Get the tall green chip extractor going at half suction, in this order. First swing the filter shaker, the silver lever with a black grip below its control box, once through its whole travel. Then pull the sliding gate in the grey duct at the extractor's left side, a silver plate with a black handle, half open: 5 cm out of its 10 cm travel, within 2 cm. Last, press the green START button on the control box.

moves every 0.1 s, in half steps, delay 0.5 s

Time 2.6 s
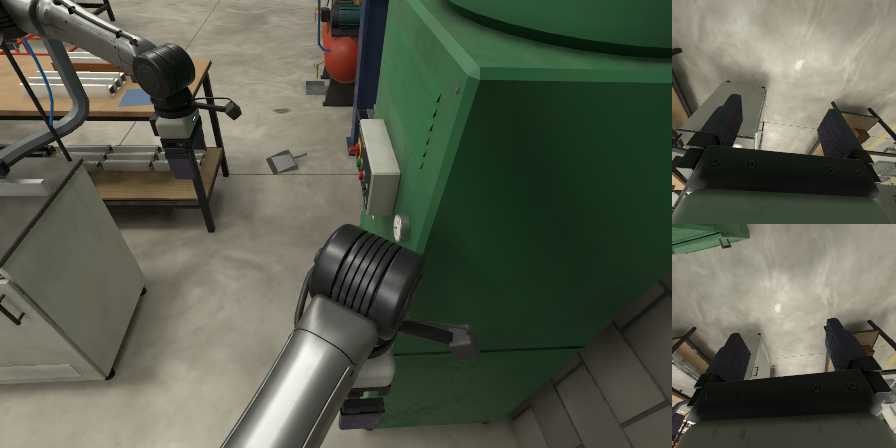C544 R508602295500600500507500400094e462573231 L430605404500600500507500400094e353541427

hold
R487504495503500496500 L510500500502504498500
R465512489506502489500 L529498500507512493500
R443520479508504479500 L549496499513520488500
R424524473512506472500 L563494500517528485500
R421524474513506474500 L571494502520530483500
R433520479512504478500 L573494500520532483500
R458514486509502487500 L567494501517528485500
L555494499513522486500
L537496499508514491500
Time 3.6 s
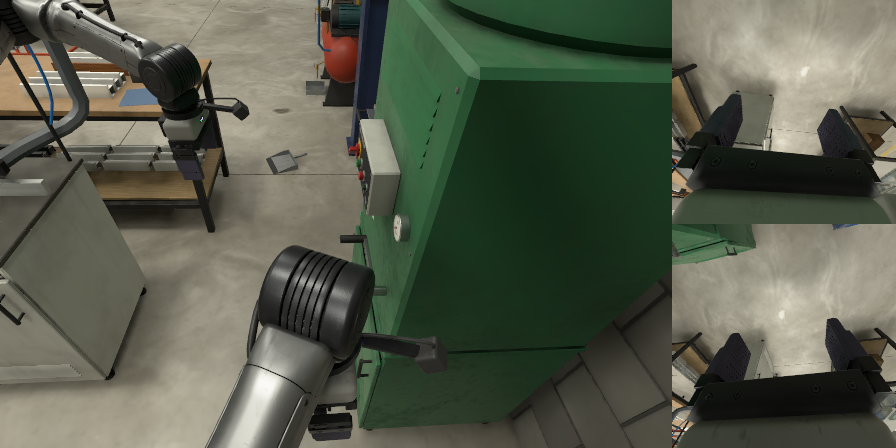C544 R500604293510599504506504400094e462576221 L437605404506600506497506400094e357543428

R500498502500500500500 L516496499505508495500
hold
R500500500
hold
B500502500
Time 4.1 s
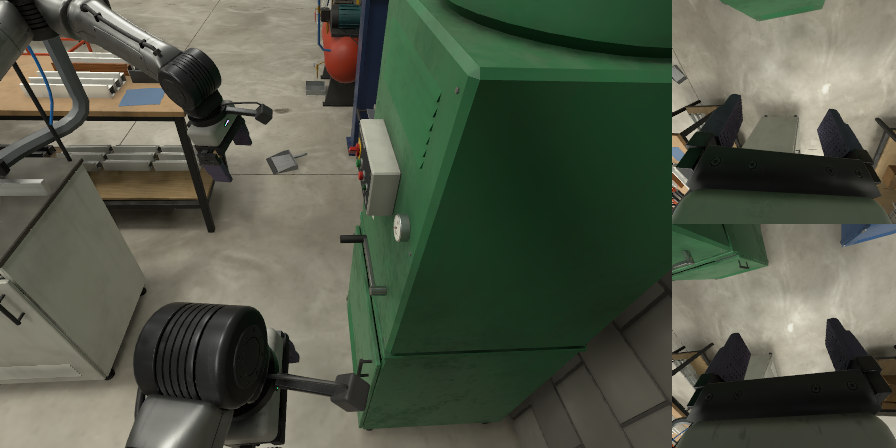C544 R489608289524596511504510401094e460582206 L453603404521596517476522405094e369540426

B500507500
B500514500
B500522500
B500530499
B501537499
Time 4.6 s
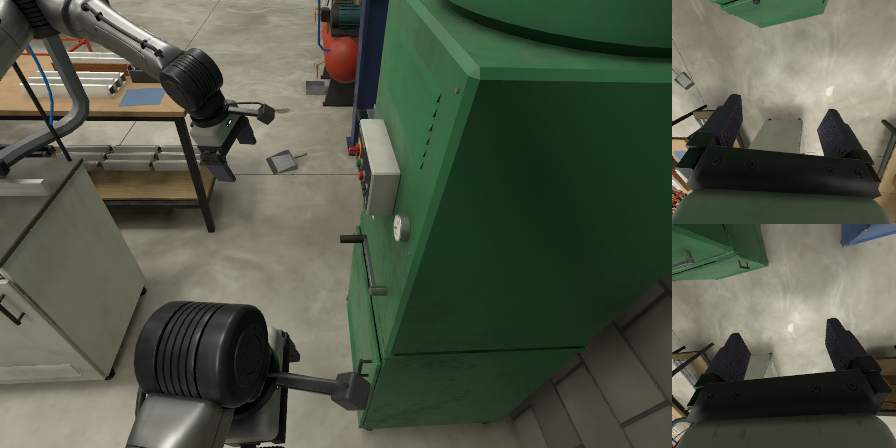C544 R489608289524596511504510401094e460582206 L454603404522596518474524406094e370539426

B501544499
B500550500
L500500502 B500555499
B501560499
B501564499
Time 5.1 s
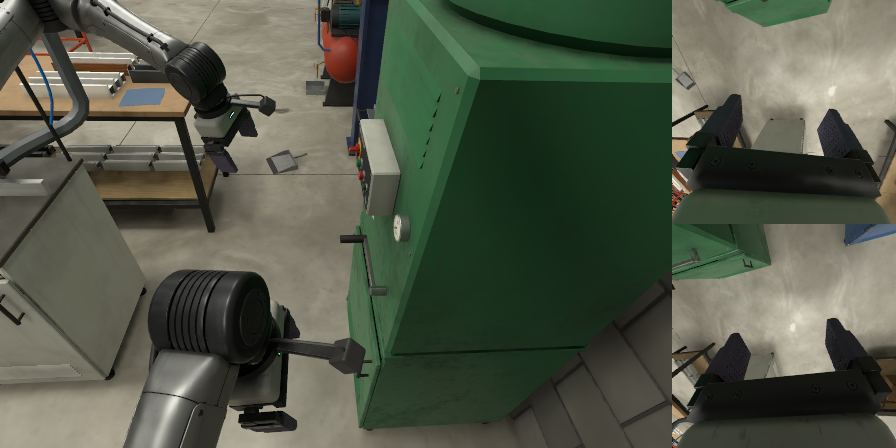C544 R488608298524596511504510401094e459582214 L453603414522596518474524406094e370539434

B500569499
B500572499
B500575499
B500576499
B500577499
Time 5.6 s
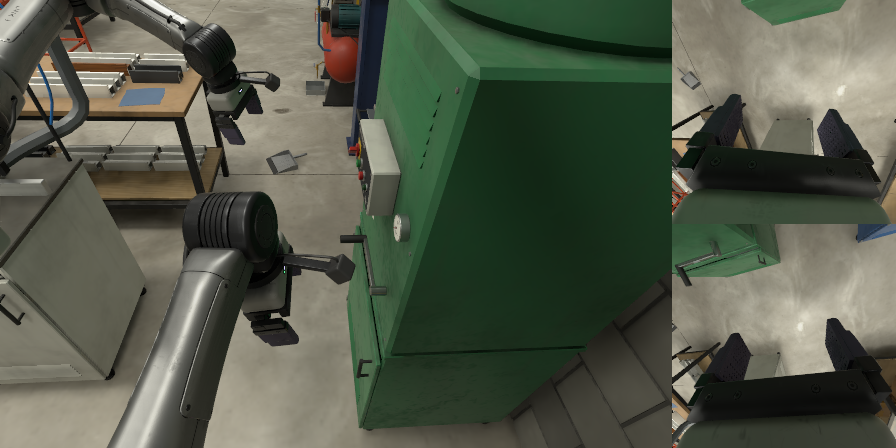C544 R487608325524596511503510401094e458582240 L452603441523596518474524406094e369539460

B500577499
B500576499
B500575498
B500573498
B500570499
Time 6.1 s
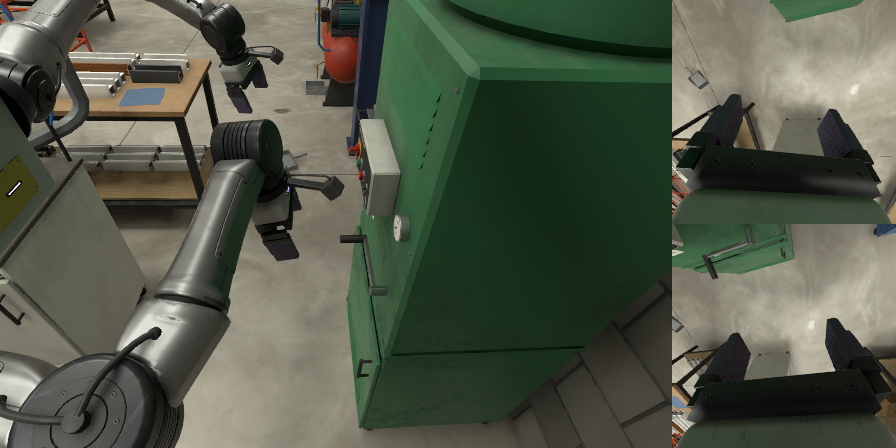C544 R484608362524596511503510401094e455582276 L450603478522596518473524407094e367539497

B500567499
B500563499
B500558499
B500552500
B500546500
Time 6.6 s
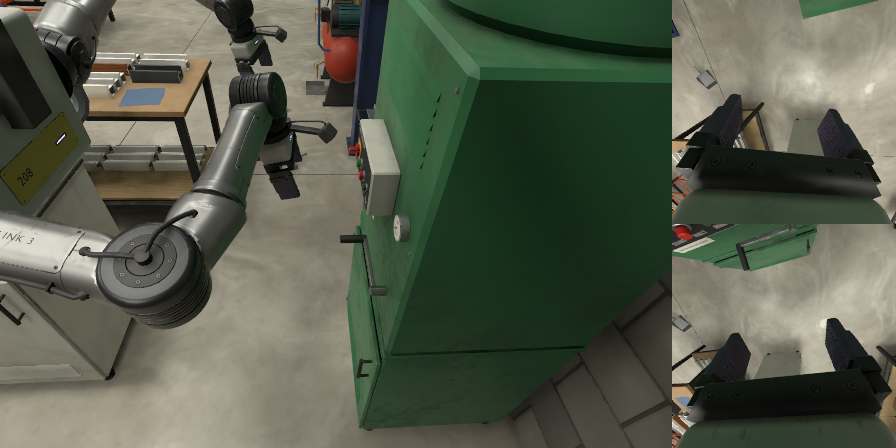C544 R481608404524596511503511401094e452582321 L448603520523596518473524407094e365539542

B499540499
B499534499
B500527499
B501519500
B500511500
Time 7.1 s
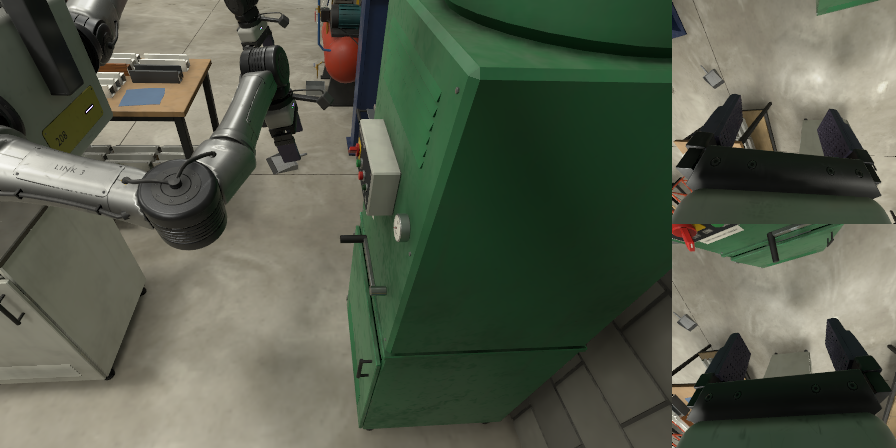C544 R480608432524596511502510401094e450582350 L447603548523596518473524407094e363539571

hold
hold
hold
hold
hold
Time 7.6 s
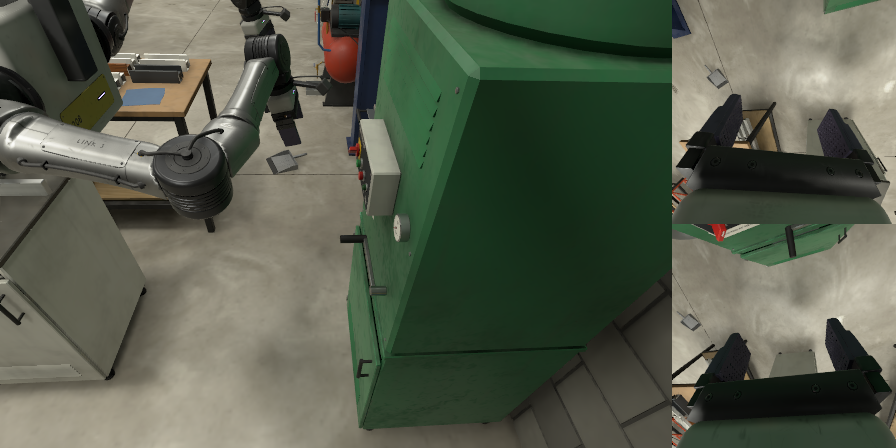C544 R479608444524596511502510401094e449582361 L446603560523596518473524407094e363539583

hold
R500506500e500506500 L500506500e500506500
R500518500e500516500 L500516500e500518500
R500530500e500530500 L500530500e500530500
R500538500e500538500 L500538500e500538500
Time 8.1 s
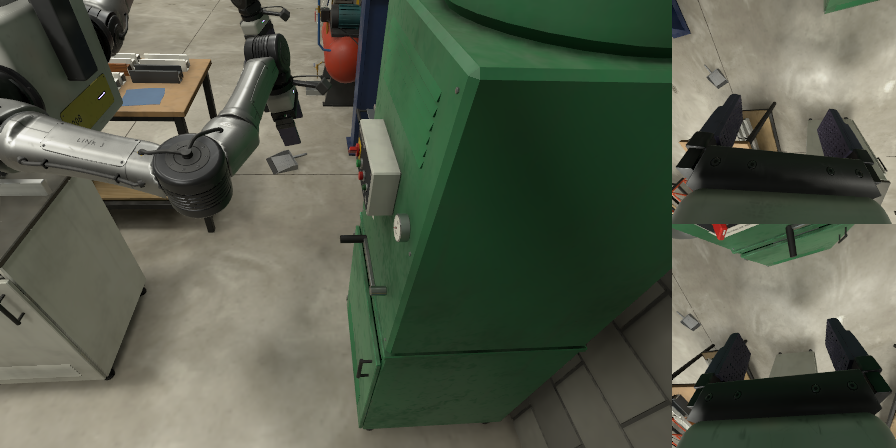C544 R479608444524596511502510401094e449582362 L446603560523596518473524407094e363539584

R500544500e500544500 L500546500e500542500
R500554500e498550500 L500554500e502548500
R500554500e498550500 L500554500e502548500
R500548500e500546500 L500548500e500546500
R500546500e500546500 L500546500e500546500
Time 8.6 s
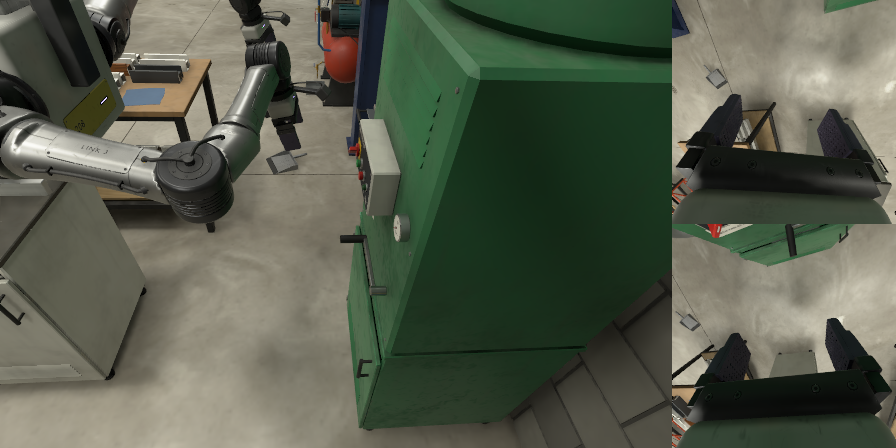C544 R479612444524596511502510401094e449586362 L446608560523596518473524407094e363542584

R500546500e500546500 L500548500e500546500
R500546500e500546500 L500548500e500546500
R500546500e500546500 L500546500e500548500
R500546500e500548500 L500546500e500548500
R500548500e500548500 L500546500e500548500
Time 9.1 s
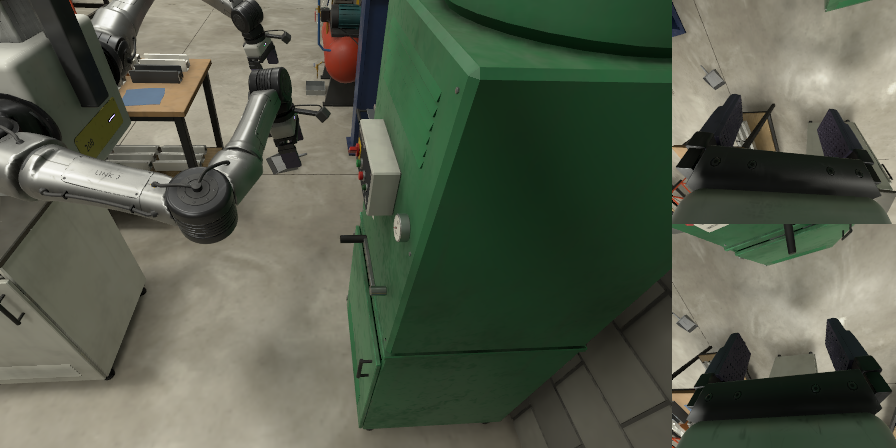C544 R479625445524596511502510401094e449598362 L446620560523596518473524407094e363554584

R500548500e500548500 L500548500e500548500
R500546500e500546500 L500546500e500546500
R500544500e500546500 L500546500e500546500
R500544500e500544500 L500544500e498546500
R500546500e500546500 L500544500e498546500
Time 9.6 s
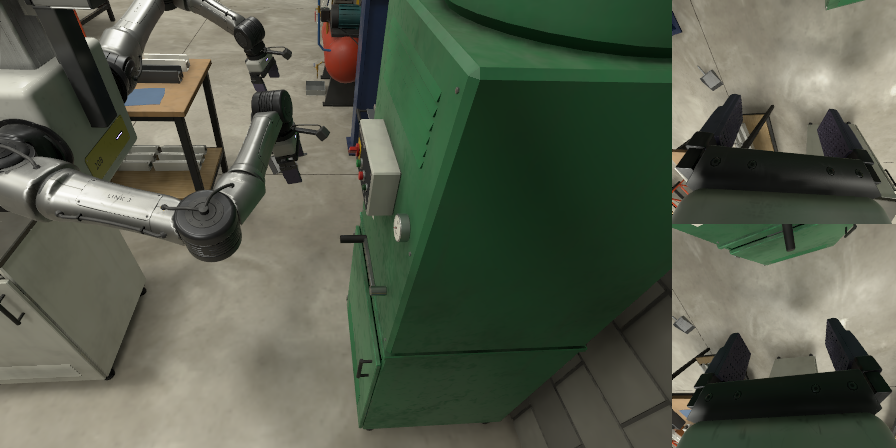C544 R479639445524596511502510401094e449612362 L446634560523596518473524407094e363568584

R500548500e500548500 L500546500e500548500
R500546500e500548500 L500548500e500548500
R500548500e500548500 L500550500e500548500
R500544500e500546500 L500546500e498546500
R500538500e500542500 L500538500e496544499
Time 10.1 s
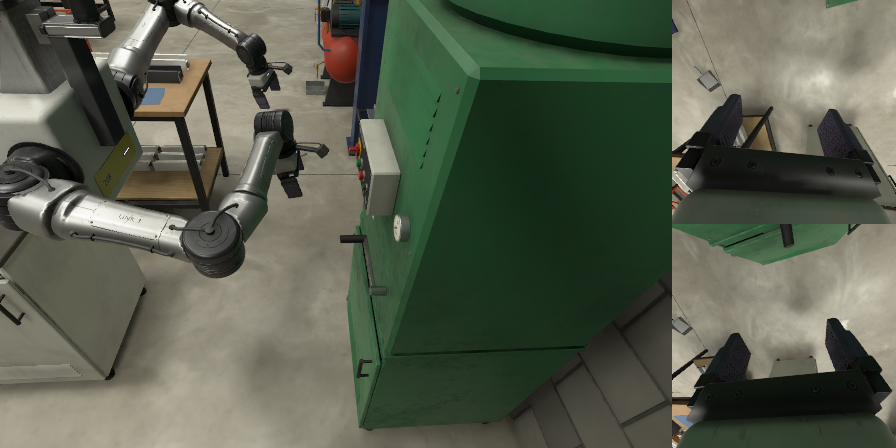C544 R479649445524596511502510401094e449622362 L446644560523596518473524407094e363578584

R500526500e500532500 L500526500e496536499
R500516500e500520500 L500514500e498522500
hold
hold
L500502500
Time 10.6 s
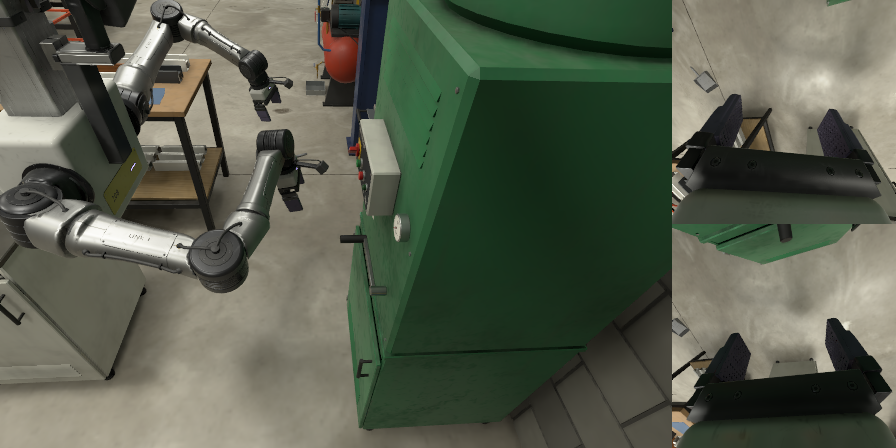C544 R479661445524596511502510401094e449634362 L446656560523596518473524407094e363590584

hold
hold
R513514498503502494497 L516500501505506497500
R525528497507502485490 L533498500508514491500
R542544494511504478500 L551494500513522488500
R554554492514504470482 L561494502515526487500
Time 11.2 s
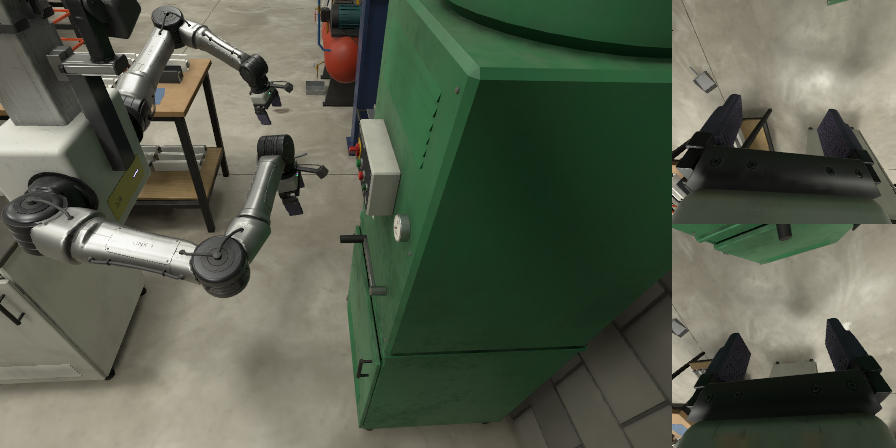C544 R479664445524596511502510401094e449638362 L446659560523596518473524407094e363595584

R563566492515506466500 L569492503518528483500
R567568493516506462488 L569492501518530483500
R565570492518506463500 L567492501520530483500
R565568492518506463493 L567492501520530483500
R567566493518506463500 L567492499518528483500
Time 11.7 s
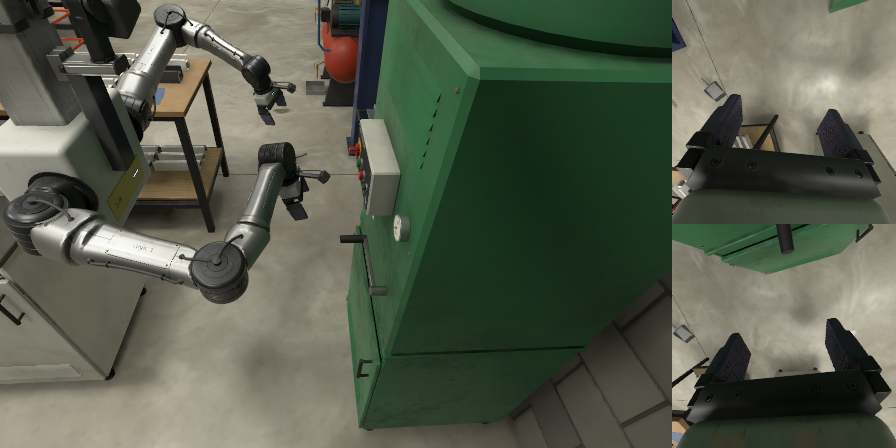C544 R483669444533593514502514401090e448641360 L452659560529594520466530411094e366593582

R565564499517506465496 L567490499518528483500
R566564505511504476500 L567490501518528483500
R564562515504500489497 L567490501518530483500
R560552518 L569490501518530483500
R549542518500500500497 L569490499518530483500
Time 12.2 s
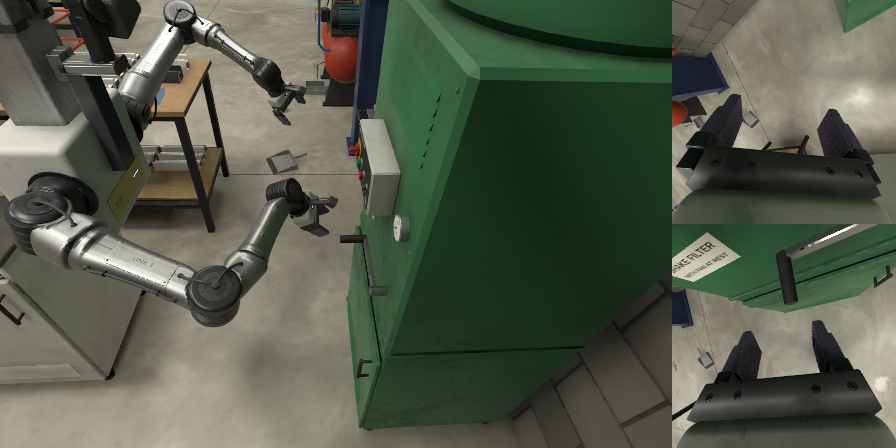C544 R500686442560576524503527404062e444654355 L469657561547585525450549428094e376589578

R538532514 L567492499518530483500
R530526512500500500460 L565492499518528483500
R519516508500500500460 L565490499518528483500
R507506504502500500460 L567490499518530483500
R500500500500500500466 L565490499518530483500
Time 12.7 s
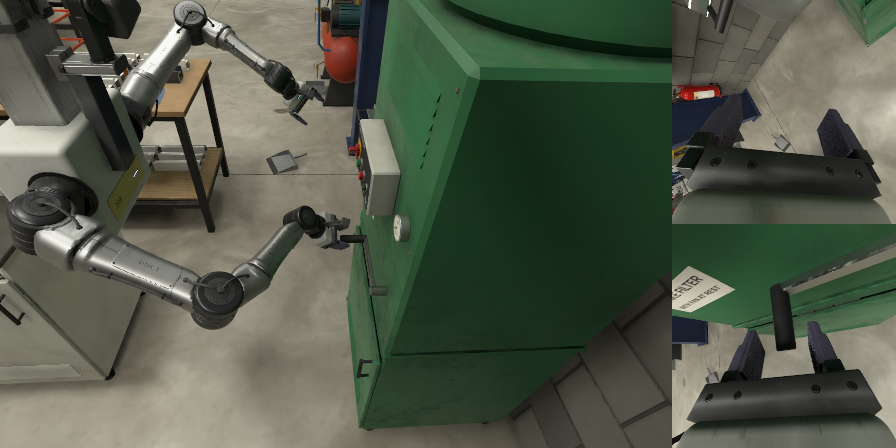C544 R516701444573563528506534406055e442664361 L486654561564573523443566451094e386588574

L564490498518528483500
R500500500500500500500 L553492498515524487500
L538494501510518490500
L522496502505510493500
L508498502
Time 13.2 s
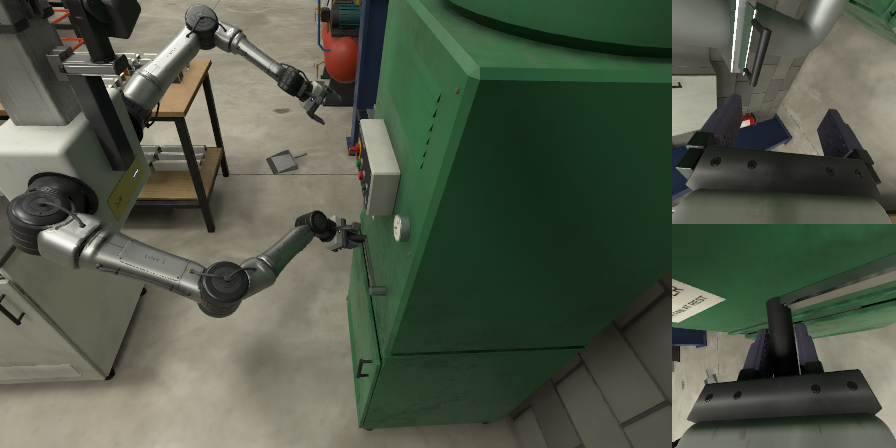C544 R523707447572563528506534406025e443665368 L504652560579560515443579477094e395591570

hold
hold
R499520496490500498500
R499542494476500497500
R500562488466500497500
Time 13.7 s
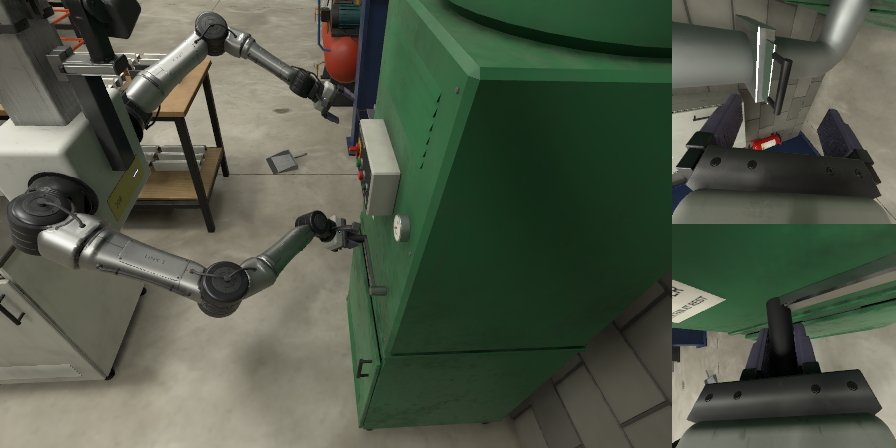C544 R523707447572563527506534406025e443665368 L516651560586551505450586497094e402594568

R501570484462500497500
R500574478460500498500
R500572471460500498500e500502541
R500566469464500499500e503494537
R500558469468500498500e503492535
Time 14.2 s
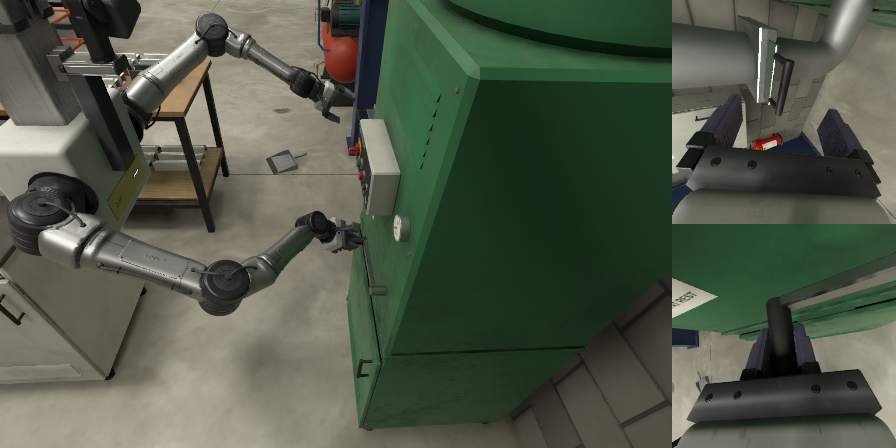C544 R523711446573565522506526404025e443666370 L516650560586550505450587497094e402595568

R499546473474500499500e502496529
R500534480482500498500e500500522
R499522485490500500500
hold
hold
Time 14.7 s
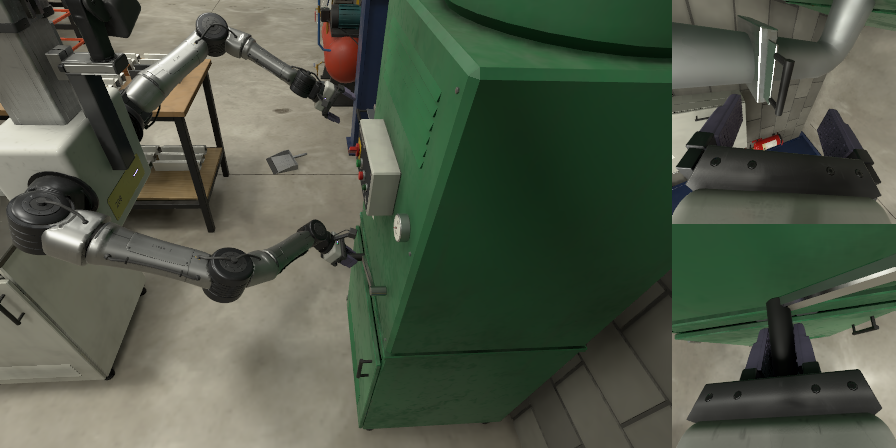C544 R523727441574567500506493400025e443666380 L516650560586550505450587497094e402595568

hold
R499496504510500502500e505490495 L512508500500500500484
R497480514522500502500e511474486 L528516501500500500460
R498462522534500503500 L545524501500500500460
R497452524538500503500 L551528502500500500460
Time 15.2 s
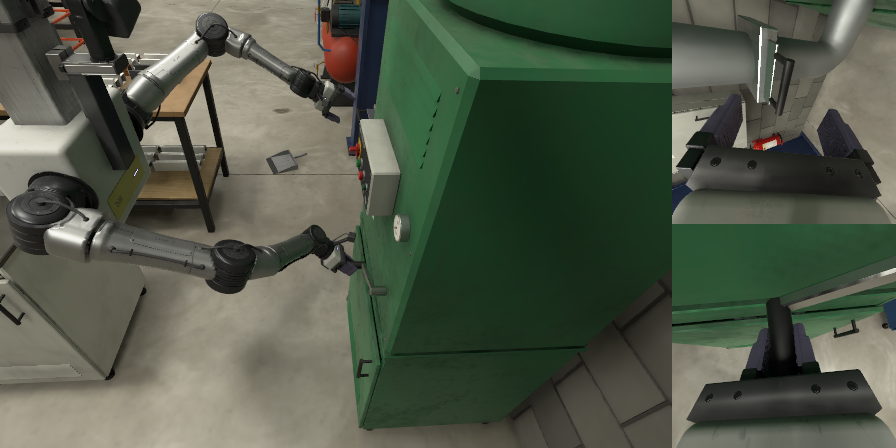C544 R523732438575565491506479402025e443665384 L516650560586550505450587497094e402595568

R498446522540500504500 L547528501500500500460
R498442520542500504500 L539524499500500500461
R497440516542500504500 L532518502
R498440512540500504526 L526516501500500500460
R498452508532500502500 L516510501500500500460
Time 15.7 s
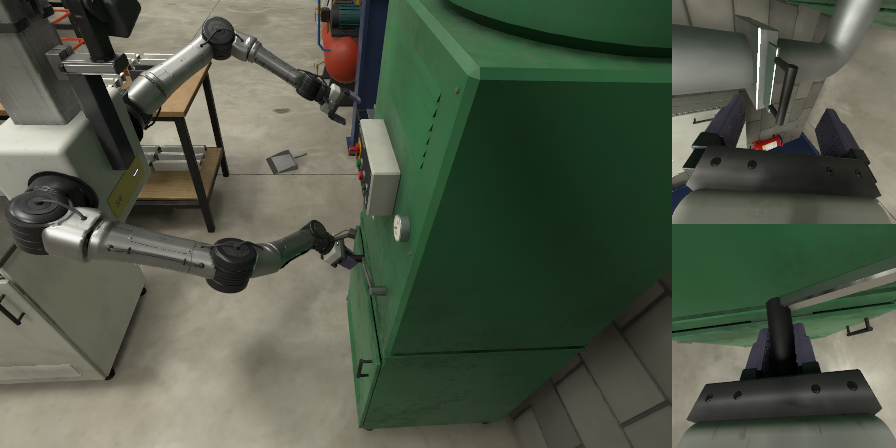C544 R523725441575567501506494400025e445661382 L523654561586550505450587497083e407596565

R499468504524500503500 L504506501500500500460
R500486502 L500500500500500500466
R500492502
hold
L500498500
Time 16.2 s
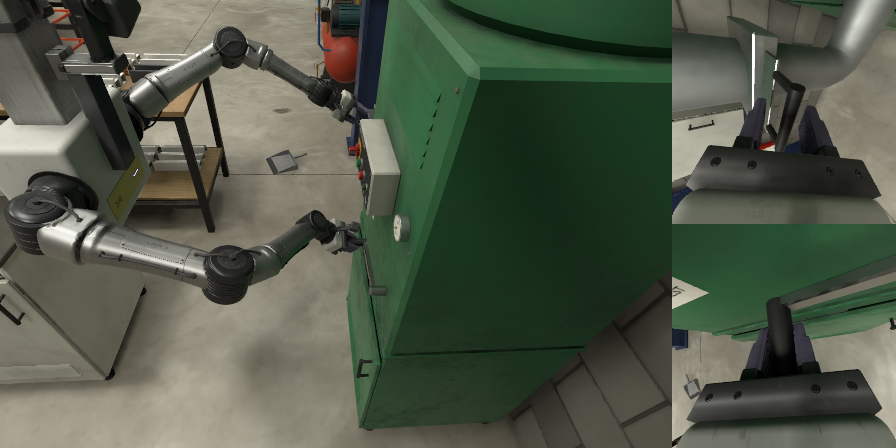C544 R523710446573564522506527404025e446656371 L532659561586550505450587497038e417600557

hold
hold
hold
hold
hold
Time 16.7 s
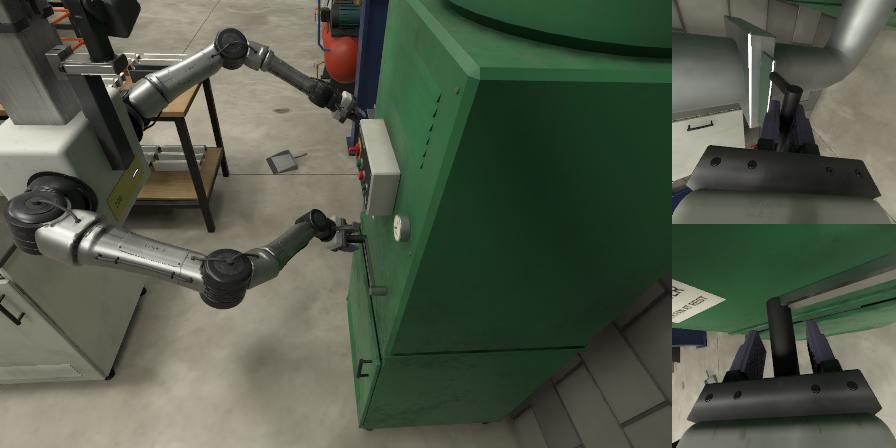C544 R523707446573563527506534406051e446655368 L532659561586550505450586497014e418601556

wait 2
R485488493498500498500 L484498499
R470472488495500493500 L468498498
R451448480490502490500 L452498497
R441430478486502487489 L447498498
R448408484485504485500 L452496497
R461396490483504484477 L460496498500502500540
R475384501483504484500 L474496497498502500540
R487380506483502484471 L488496500498502500540
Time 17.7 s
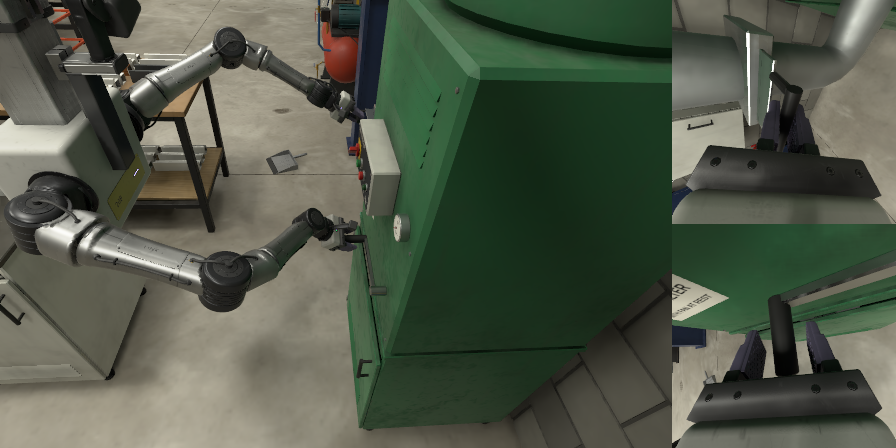C544 R520704445574562526506533406051e446654365 L529659561586550505450587497014e415601560

R492378509483502484500 L496496499498502500540
R494380511485502485481 L498498500500502500540
R492388511484504487500 L498502500500500500540
R493396507486504487492 L498500500500500500537
R495416505488502489500 L486494499
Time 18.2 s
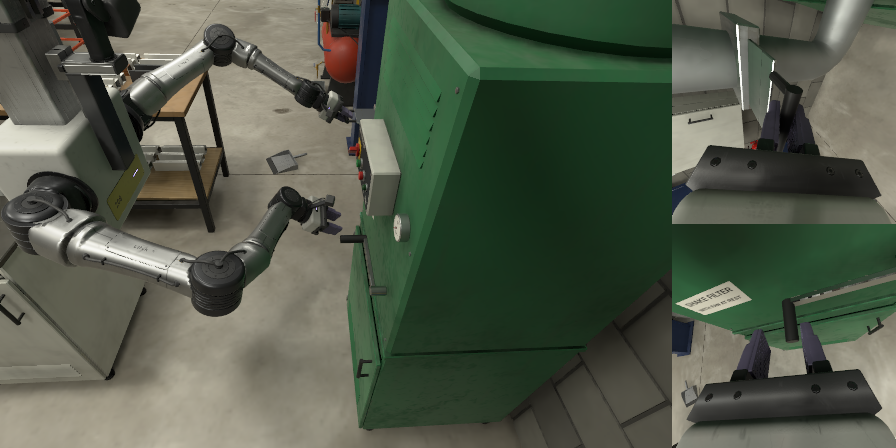C544 R508681442582555516507519402035e447642357 L519659560586550506450587497013e406602568

R495440505491502492500 L472486499500500500528
R497470504 L453476499
L444468497500500500520e443484530
L438464496e437484530
L440466496500500502506e440484527
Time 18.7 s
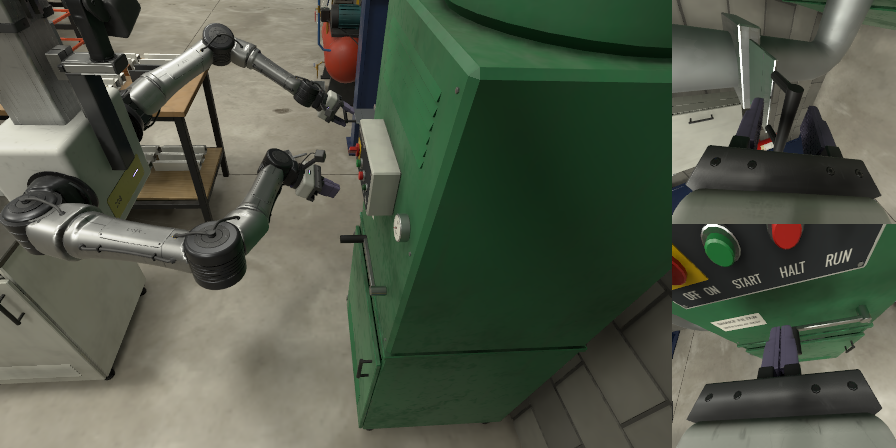C544 R506651444589545507506504400000e449625360 L519659560587550505450587497052e405602569

L452472497e451486519
R500500500 L466480497e465492513
L482490498e480496506
Le493498503
L500500500
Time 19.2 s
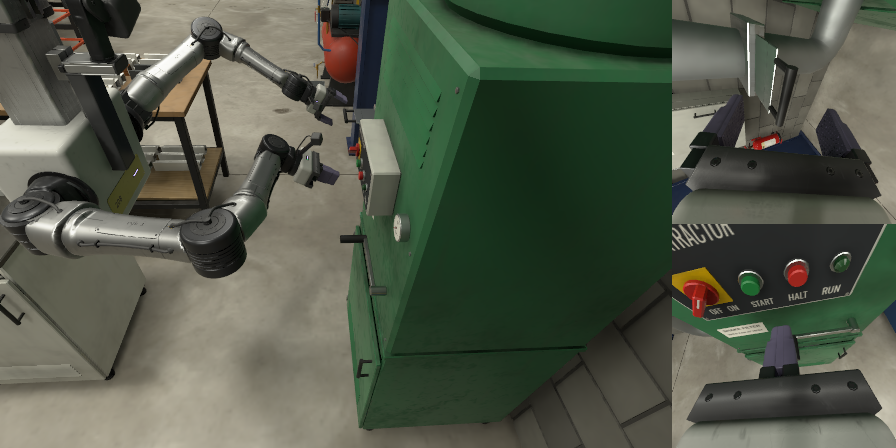C544 R506643444590543505506500400000e449620362 L507652559587550505451587497090e393599575

hold
hold
hold
hold
hold
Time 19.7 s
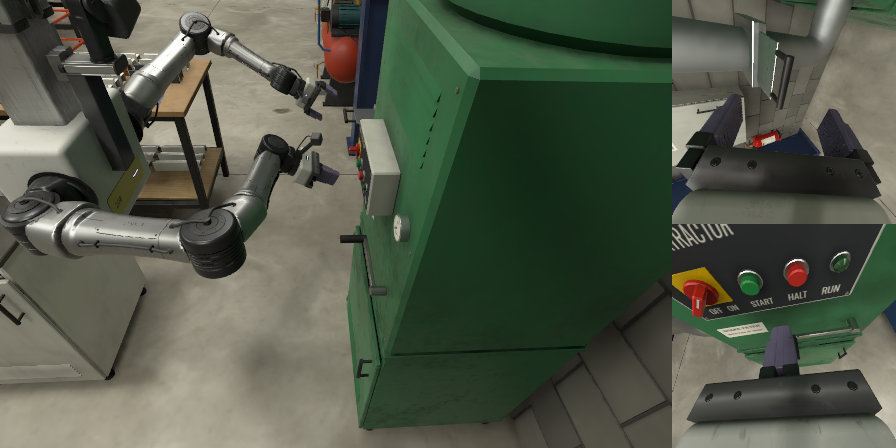C544 R506643444590543505506500400000e449620362 L499648559586550506450586497094e385597578

hold
R510494512
R520490524
R530484534
R534484535
R531486527 L500502500
R529492516
